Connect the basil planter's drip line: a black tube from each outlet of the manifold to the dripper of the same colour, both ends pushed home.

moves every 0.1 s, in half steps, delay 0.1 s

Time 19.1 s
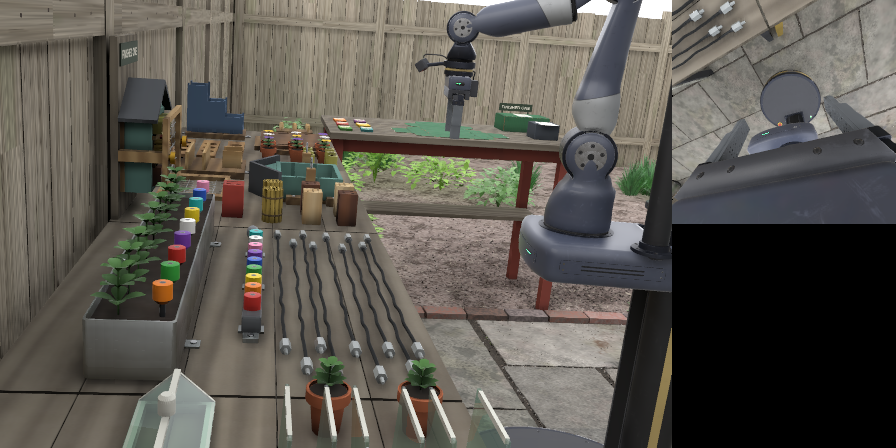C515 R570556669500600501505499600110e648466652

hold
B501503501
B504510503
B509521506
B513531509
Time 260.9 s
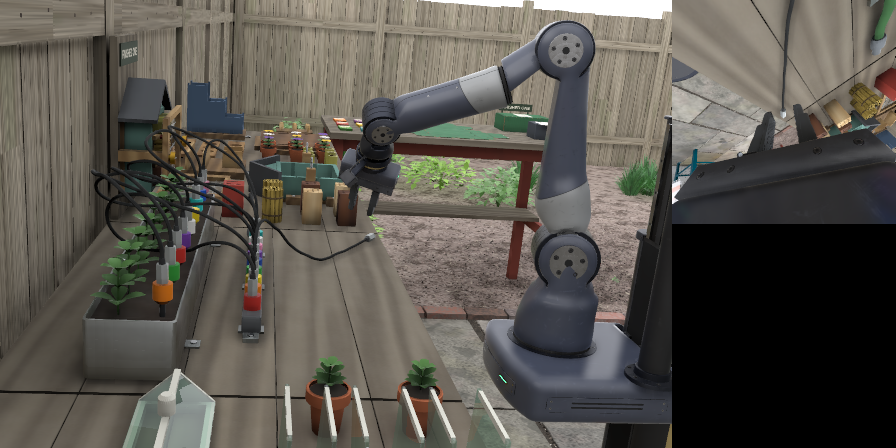C515 R520592623493583555403481516029e599503577

R528526579531470473500
R521536572526476478500
R512546559517482486500
R504538539509490493500
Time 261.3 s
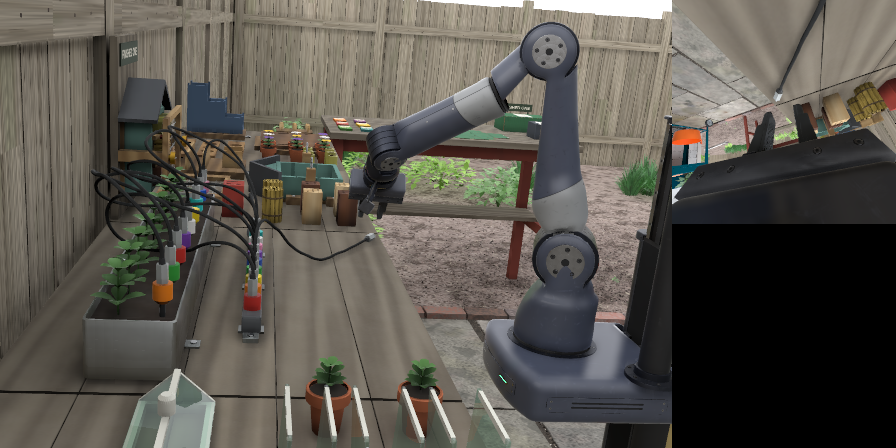C515 R526599639494572569400498494029e594504579

R500526520
R499514508502500500500
hold
hold
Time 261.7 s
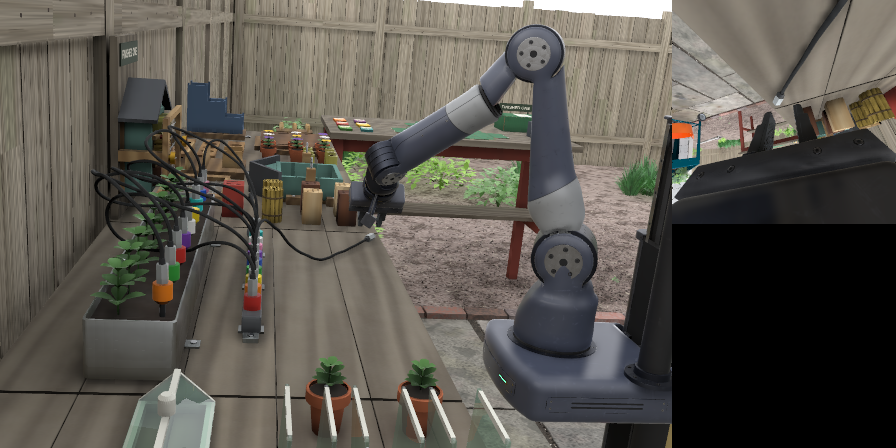C515 R526604643494571570400500491029e589505582

hold
hold
R498500500500508500500
R496500500500516500500
R494500499500522500500
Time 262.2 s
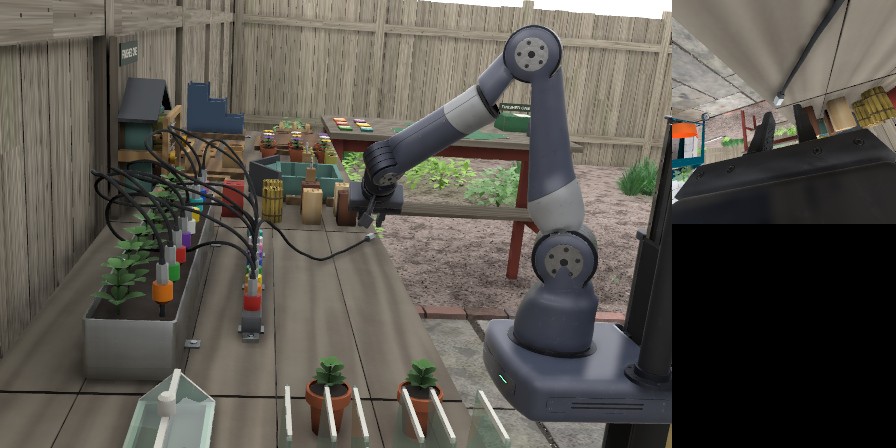C515 R526605643497571571400500495029e588506582

R496500500500528502500
R494500499500530500500
R494498499500528500500
R494500499500528500500
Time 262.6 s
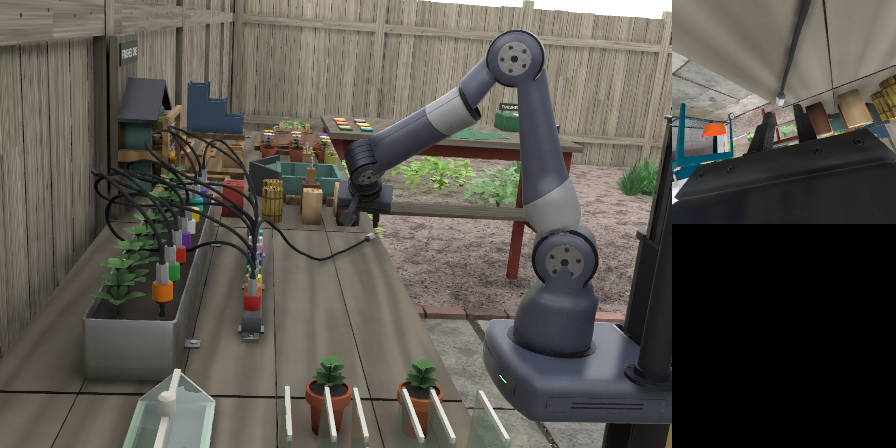C515 R524604643513571570402500518029e580509584

R494500499500528500500
R494500499500526500500
R496498500500524500500
R496498500500518500500
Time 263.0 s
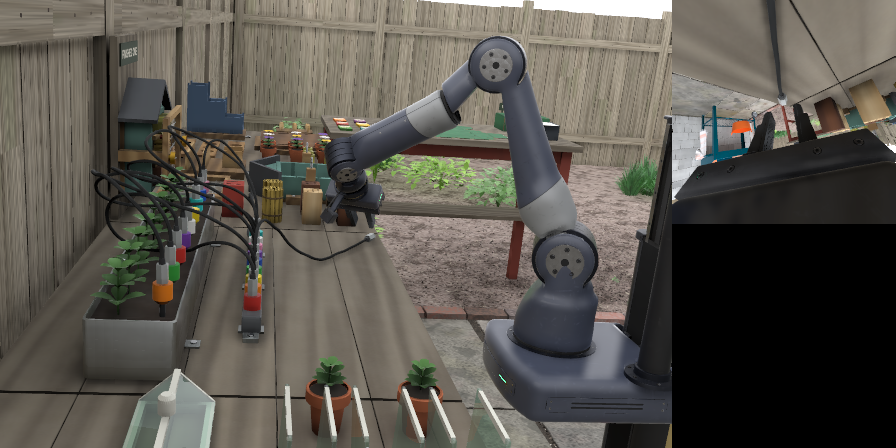C515 R523605643525570566407500536029e574511585

R498500500500512500500
R500500498500508502500
hold
hold
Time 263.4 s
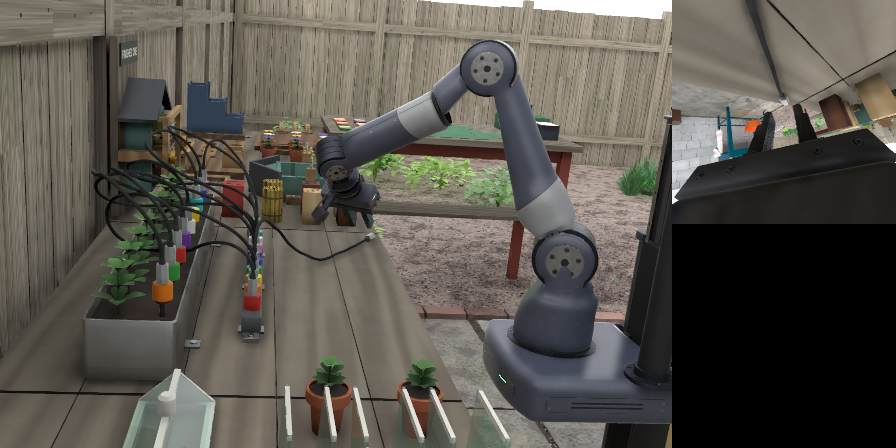C515 R522605643530571564410499544029e571513586

R507510515500500498500
R513520527500502498500
R519528536
R520530538500504500500
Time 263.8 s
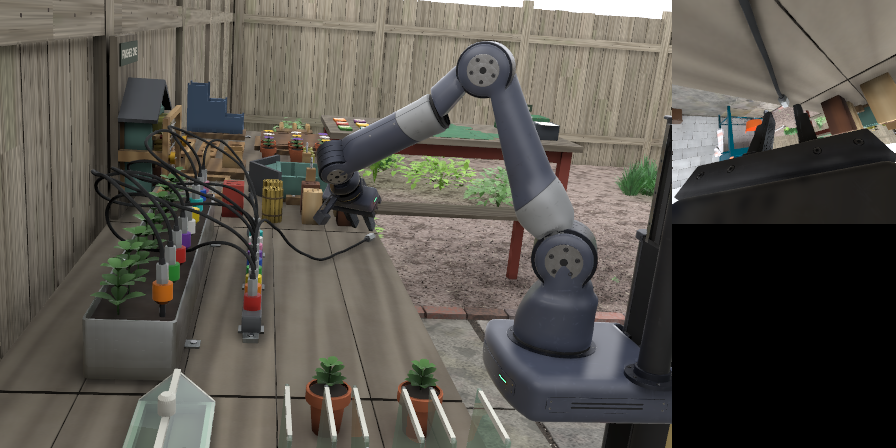C515 R525608648532570564410500545029e569514589

R517532534
R512530525
R507522513
R506516505
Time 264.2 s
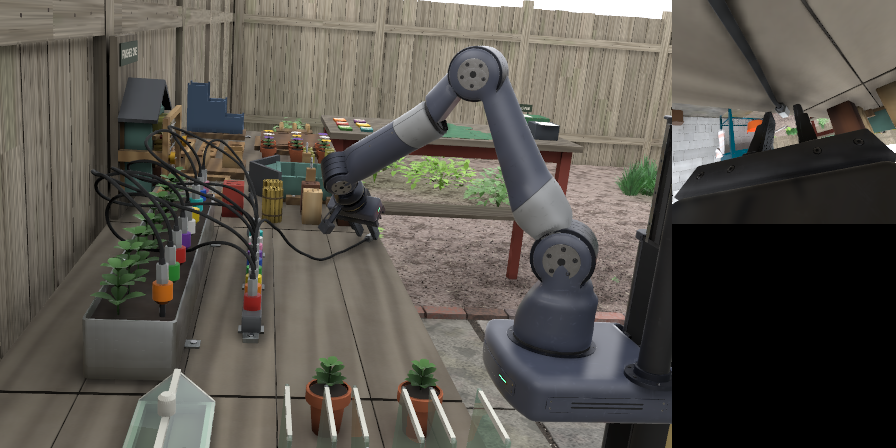C515 R527615654533570563411500546029e567517593

R502508502
hold
hold
R502502500500500500471
hold
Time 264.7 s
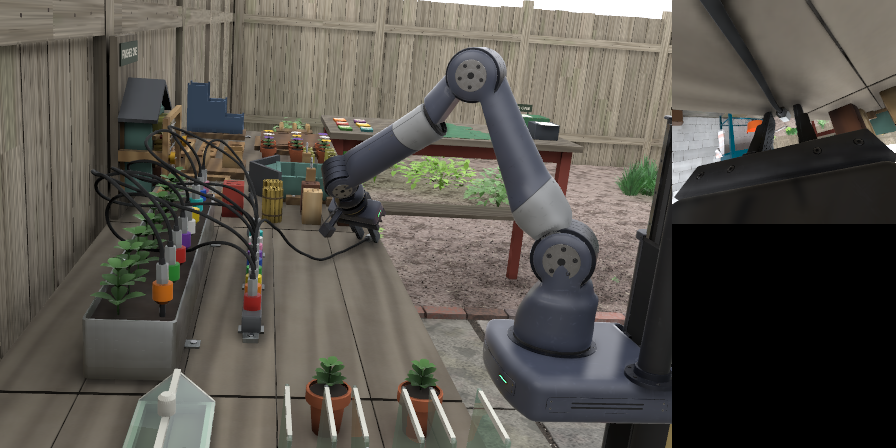C515 R528616654533570563411500546029e566517593

hold
hold
hold
R500502502
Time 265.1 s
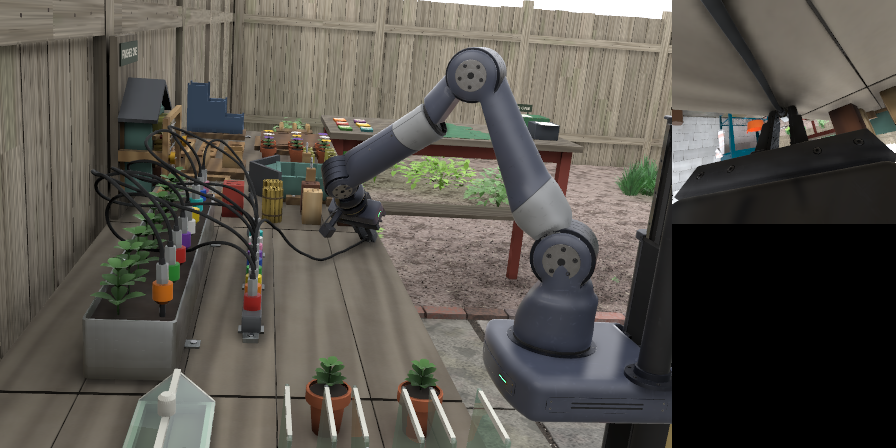C515 R528616654533570563411500546015e566517593

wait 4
R497482492
R490460479
R483436466498502504500
R480422460495504508500
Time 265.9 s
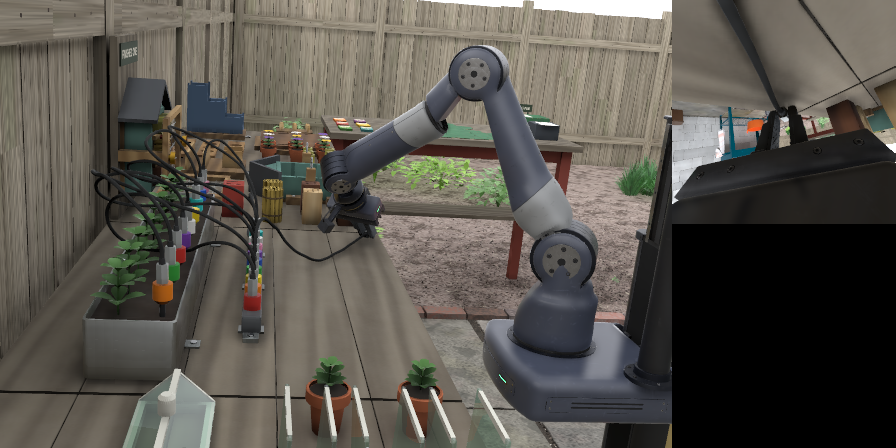C515 R526610651533571563411500546015e570514590

R474412453488510515500
R471410449482514522500
R467410449477518532500
R467414451474522540500
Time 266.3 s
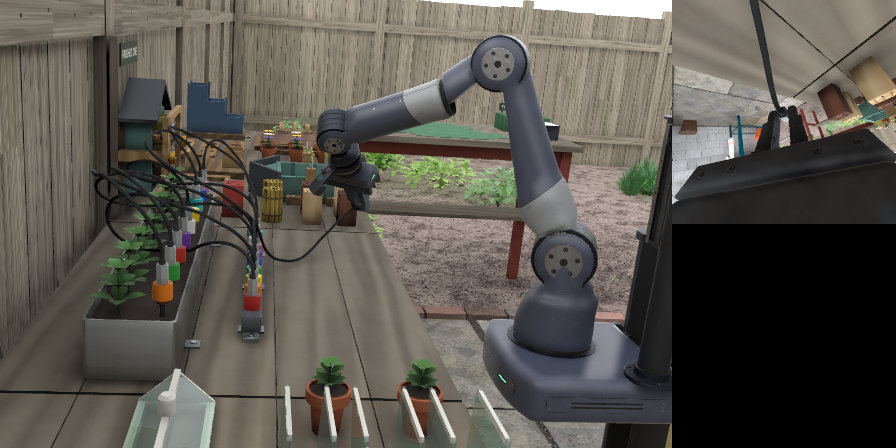C515 R520593642529578555415494552015e577510586

R466418455472524541500
R464416452472524541500
R460418452472524539500
R457418450472524539500
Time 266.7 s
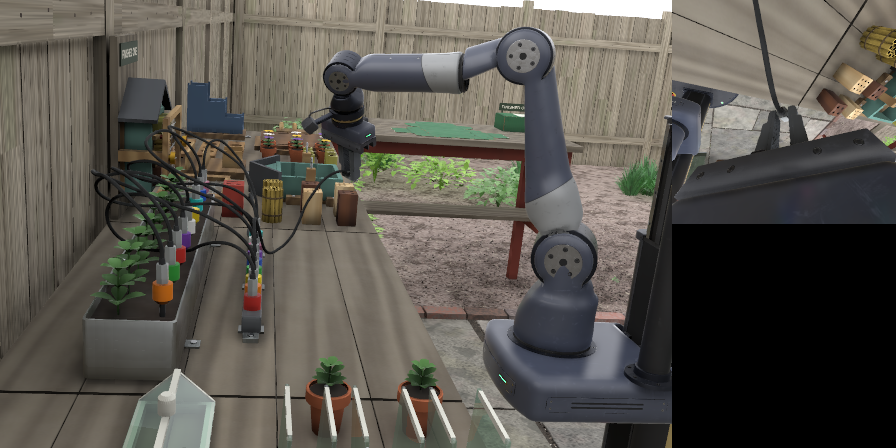C515 R511572630507595532432481571015e588506583

R449424447472524541500
R439430444472524541500
R426440438472524541500
R414448431472522541500
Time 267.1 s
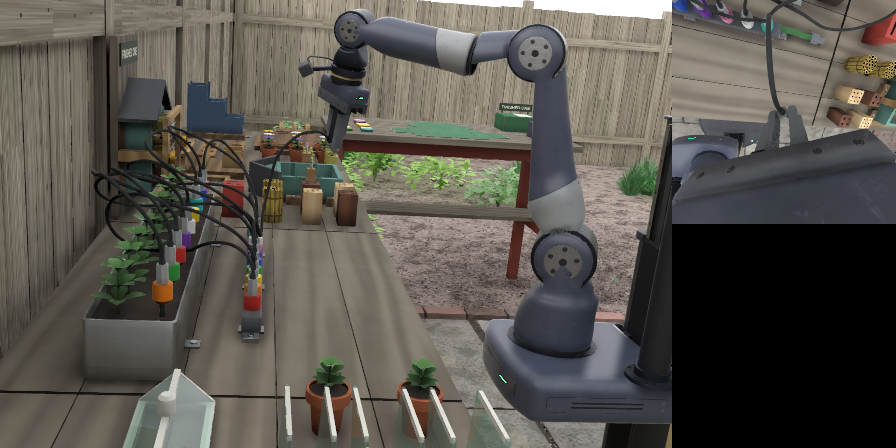C515 R501557619484598514450480584015e590505582

R401462426472522539500
R389474423474522538500
R383484424476520536500
R383488426476520536500
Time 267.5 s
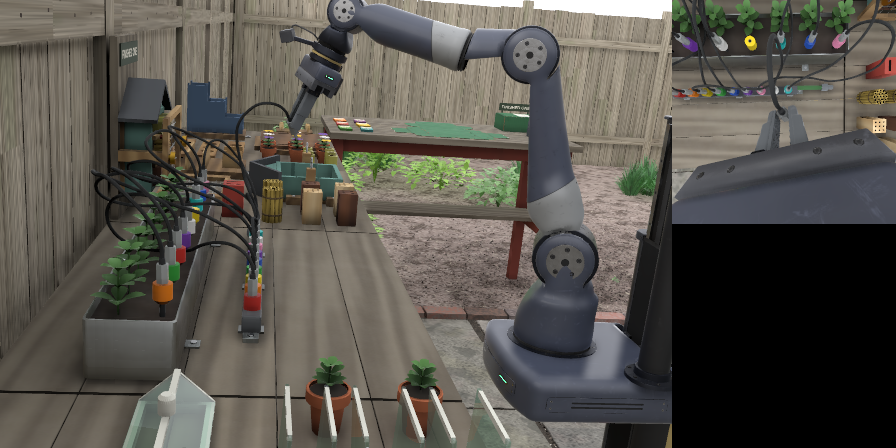C515 R476548601454589499473487595015e584507581

R384494428476520536500
R388502431479518532500
R411528447486514525500
R435556468490508517500
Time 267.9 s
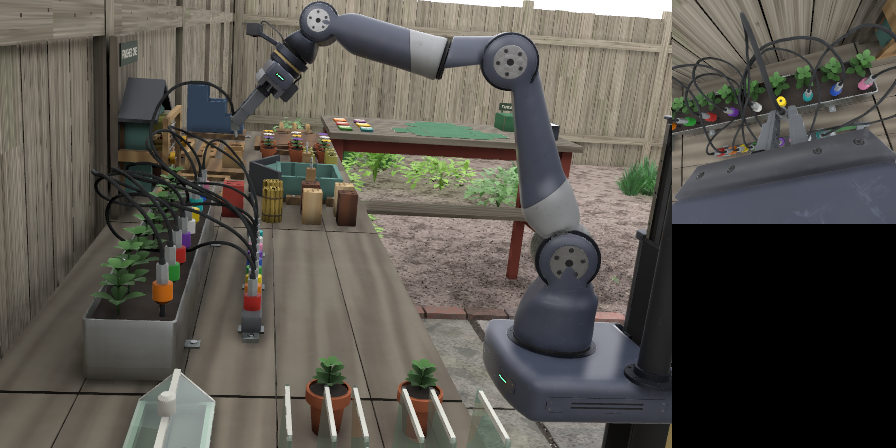C515 R452548586434575493489499599015e574511579

R459572484495504510500
R474576495
R482576498
R484574500
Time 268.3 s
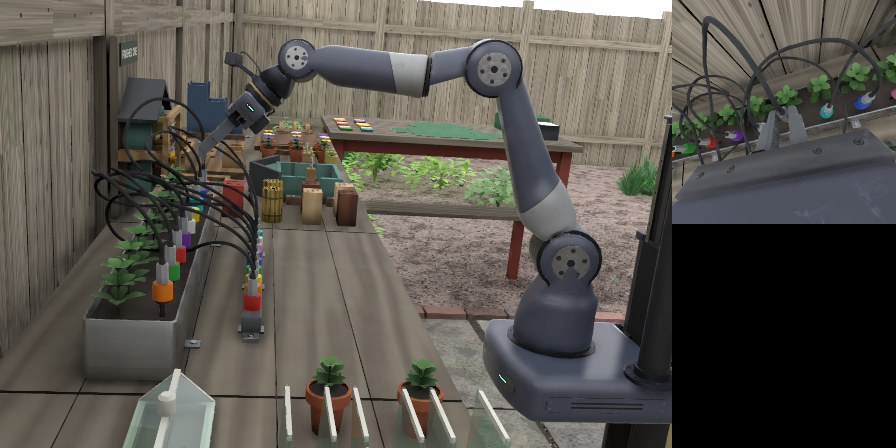C515 R443563583429571493491501600015e568514578

R486562501
R490544499
R496522500
hold
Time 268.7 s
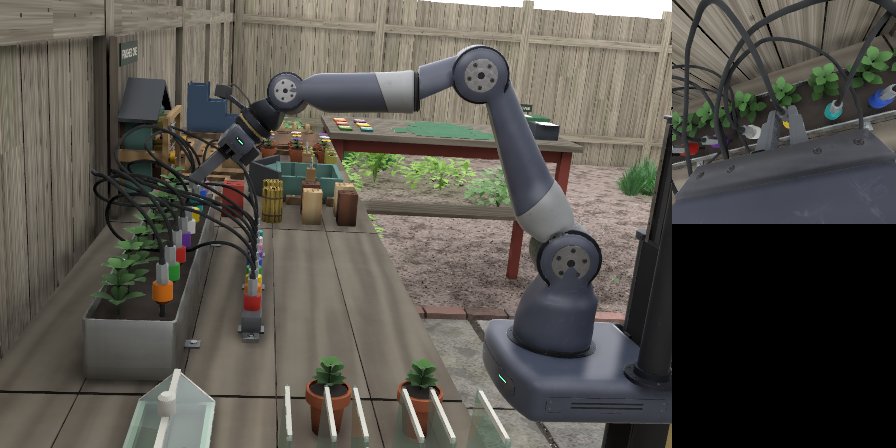C515 R440574582430571493491501600015e565516579

R502500502
hold
R502498500
hold
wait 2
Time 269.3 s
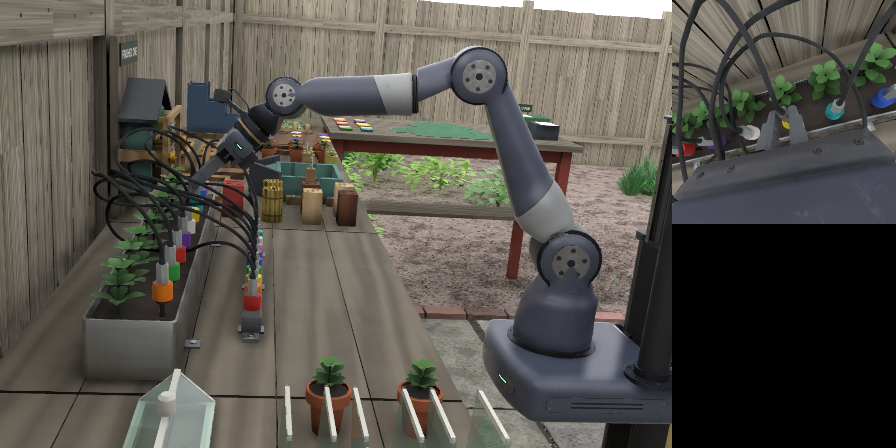C515 R440576582430571493491501600015e564516579

R504504500
R504510500500500498500
R504512500
R502514500
R502512500
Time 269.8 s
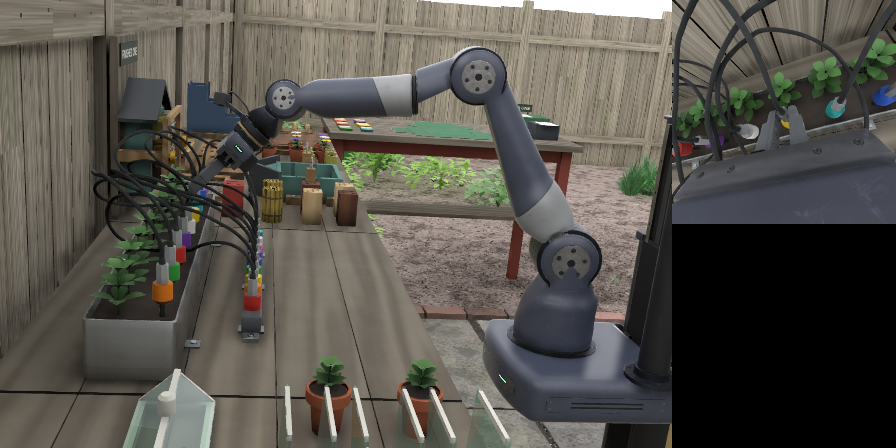C515 R440578582430571493491501600015e564516579

R502510500
R502508500
R502510500
R502512502
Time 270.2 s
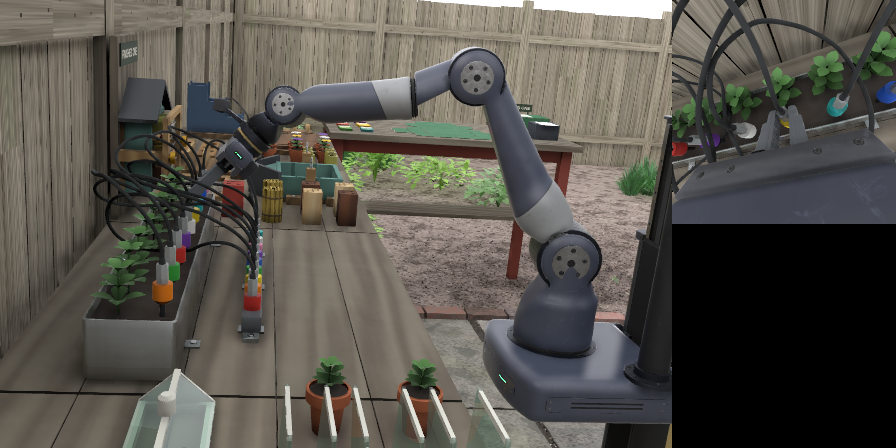C515 R440581582430571493491501600015e563517579

R502512502500500498500
R502512502
hold
hold
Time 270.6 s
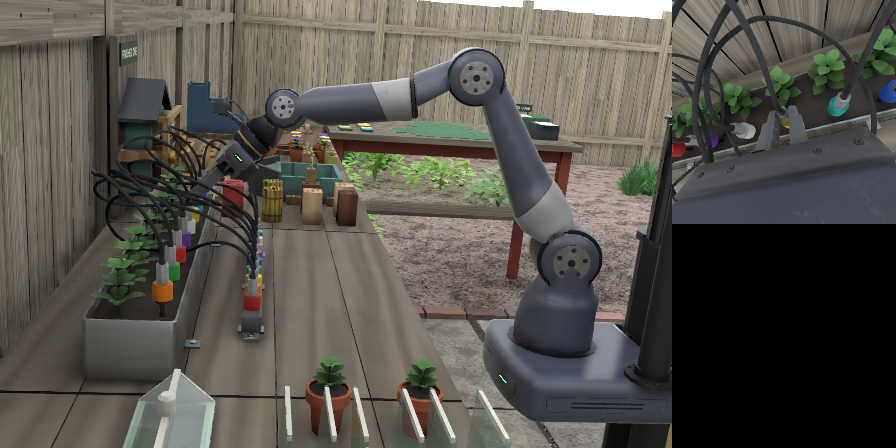C515 R440581582430571493491501600015e563517579

R502518502500500496500
R502526502501500494500
R500532502501500492500
R500536502501500490500
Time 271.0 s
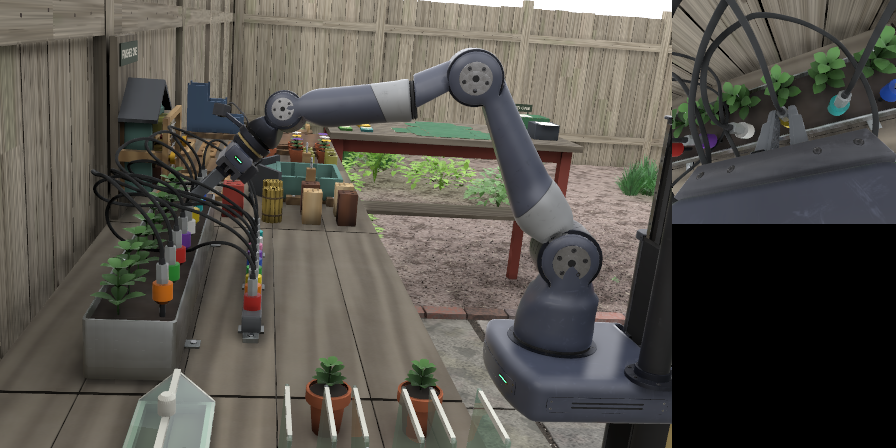C515 R440582582430571493491501600015e562517579

R500542502501500488500
R500550502501500488500
R500558500501500486500
R500558500
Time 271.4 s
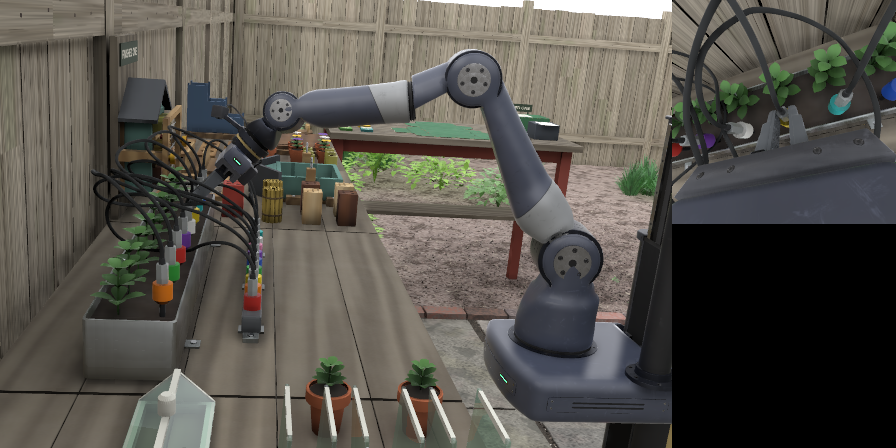C515 R440584582431572493491501600015e561518579

R500556502501500486500
R500554502
R500542502501500488500
R500528502501500492500
R502516502498500496500
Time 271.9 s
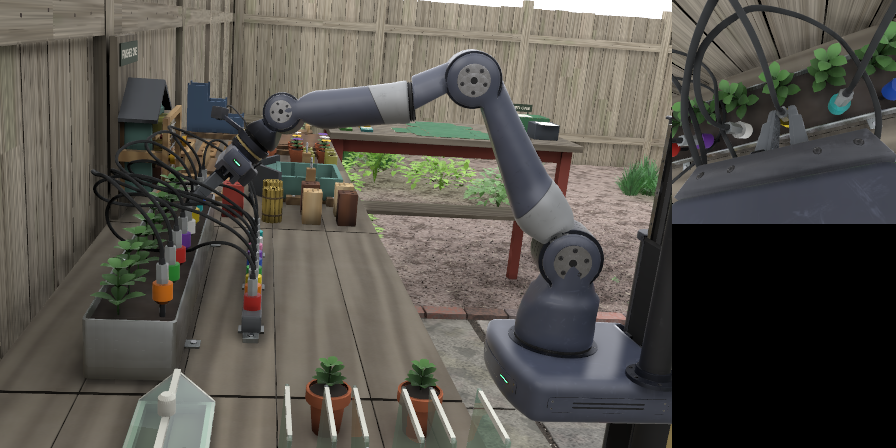C515 R440584582431572494491501600015e561518579

R502504502498500498500
R502496502500500500500
R502492502
hold
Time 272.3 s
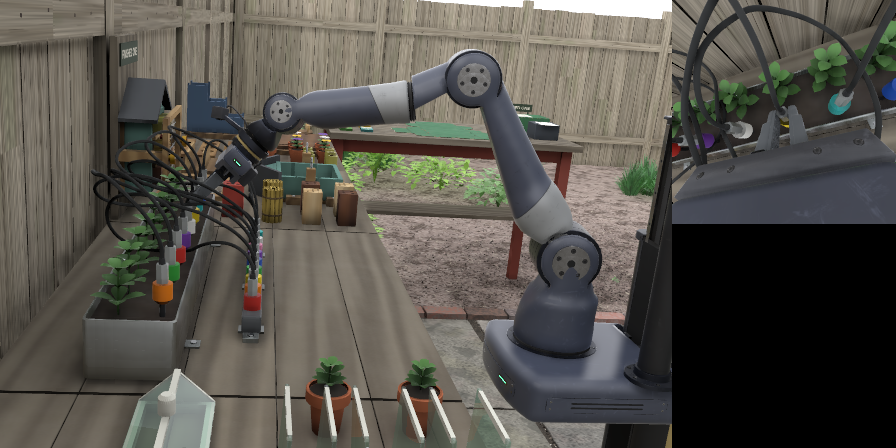C515 R440584582431572493491501600015e562518579

R502492502500500502500
hold
hold
R502494502500500504514
R502496502
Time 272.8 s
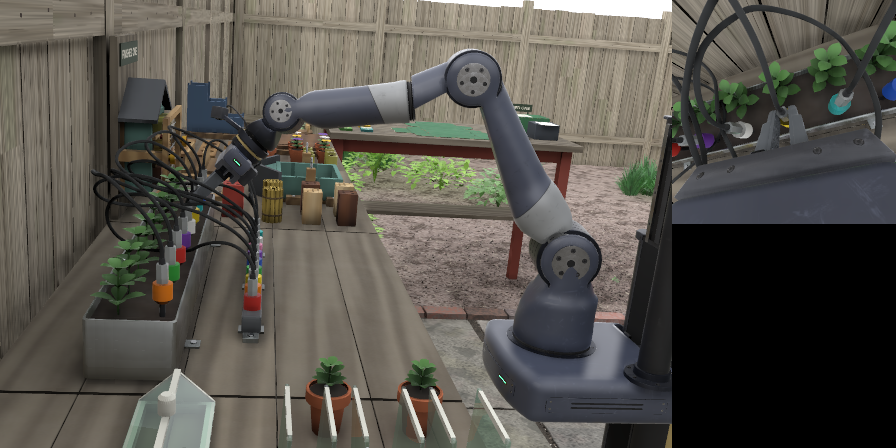C515 R440583582431572493491501600016e562517579

R502498502
R504504502
R508500501
R514494501
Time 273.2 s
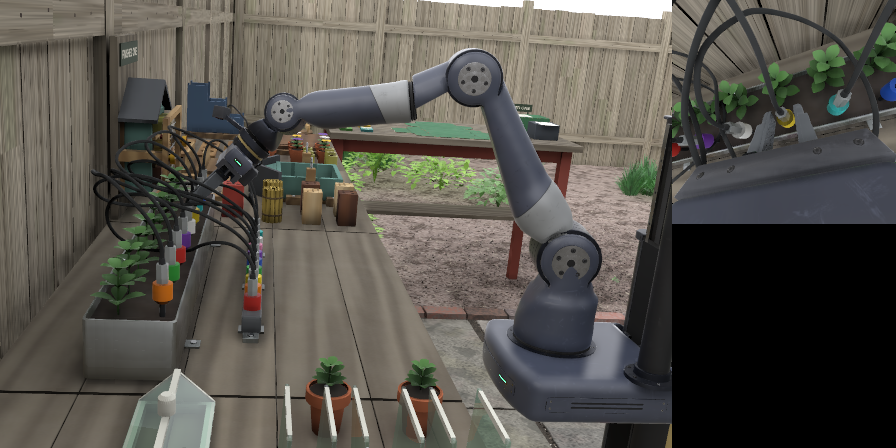C515 R440583583430571493491501600029e562517579

R526486503
R542476504
R556464505
R566450506
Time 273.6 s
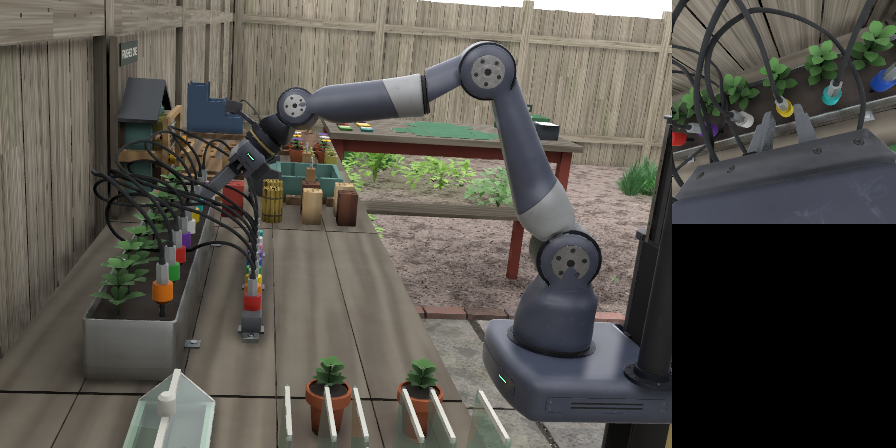C515 R449578583430571493491501600029e571512579

R569430509
R571414509
R584416508500500498500
R598430506500498496500
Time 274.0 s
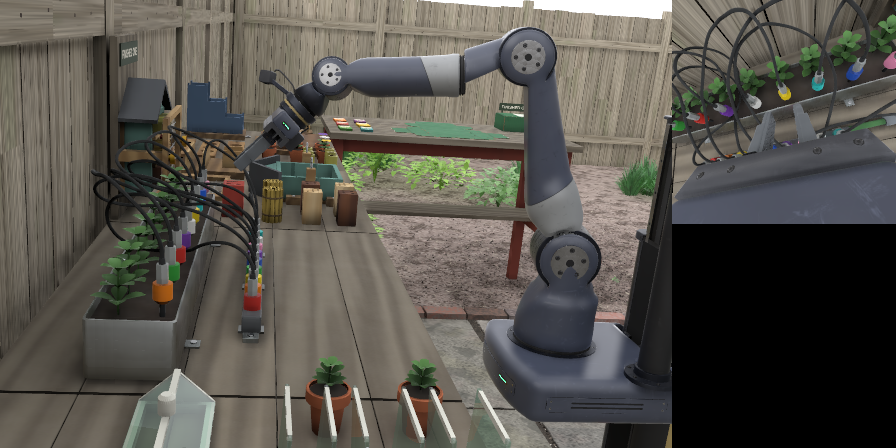C515 R462563585430571493491501600029e584507578

R610456503501498492500
R620480504501500490540
R624494502501500488540
R626496502503498488540
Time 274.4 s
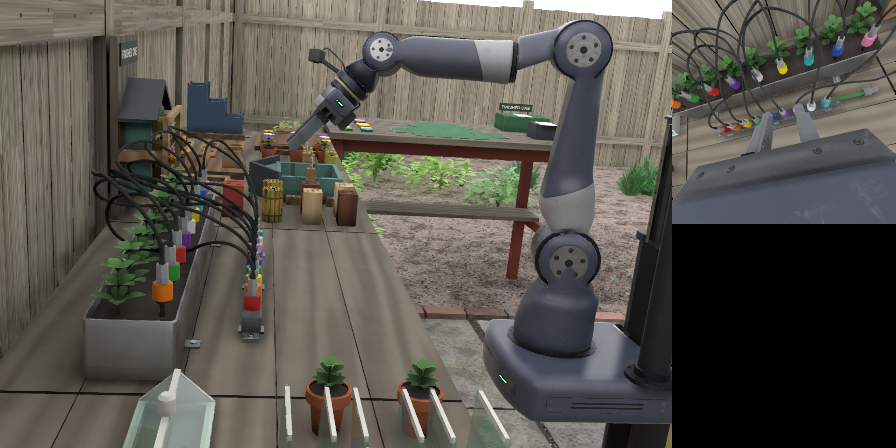C515 R487555585434575493491501600037e606502575

R626498502503498488540
R622500502501500488540
R606500502501500490540
R588500503501500492540
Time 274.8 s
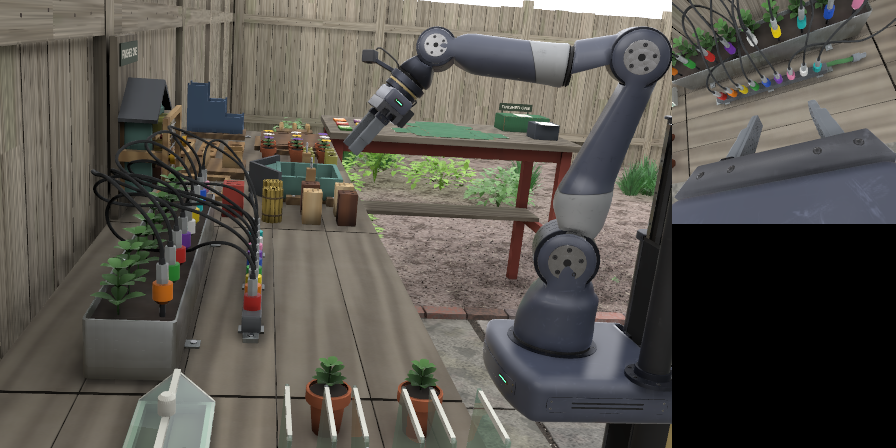C515 R513554586440580494490500600073e629503571

R562500502501500494532
R538500502501500494500
R518500502
hold
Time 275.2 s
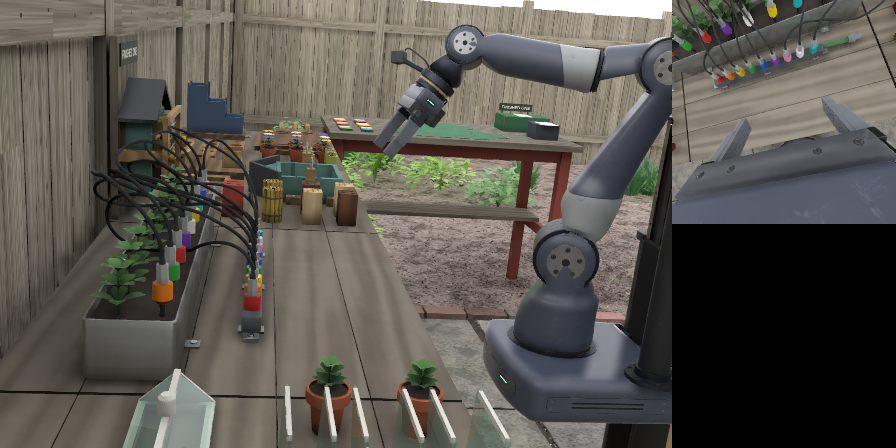C515 R526554586443582494490500600109e641507567

hold
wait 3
R498502500
hold
hold
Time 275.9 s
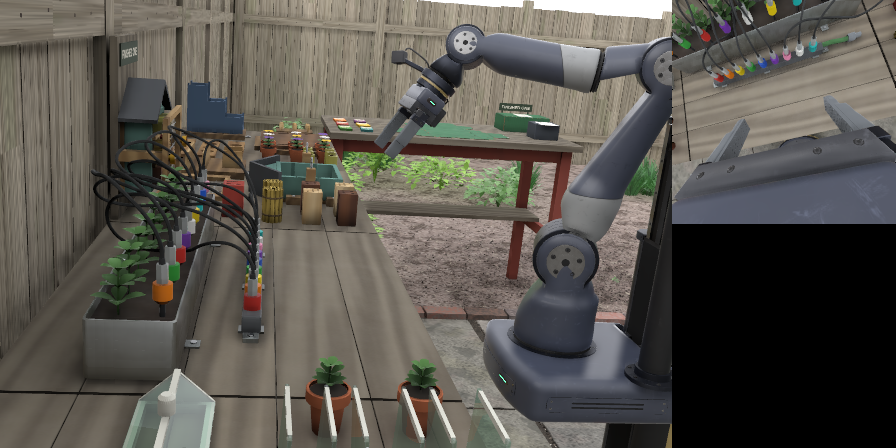C515 R526554586443582494490500600110e641507567

hold
hold
hold
hold
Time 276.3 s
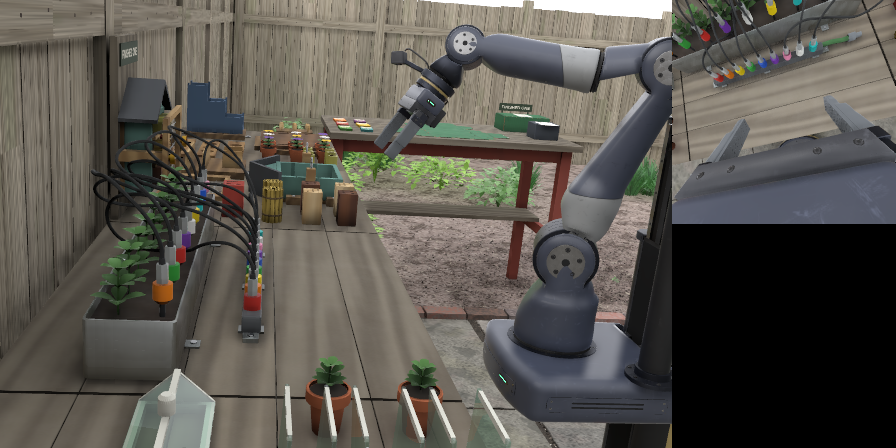C515 R526554586443582494490500600110e641507567

hold
hold
hold
hold
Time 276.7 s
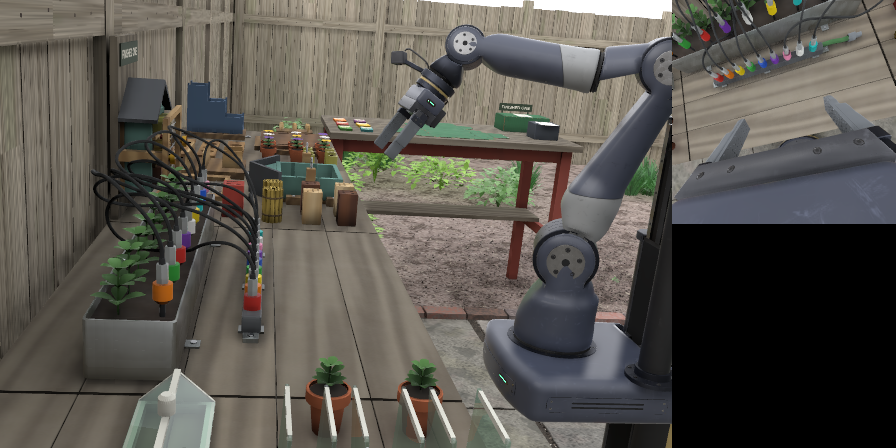C515 R526554586443582494490500600110e641507567

done
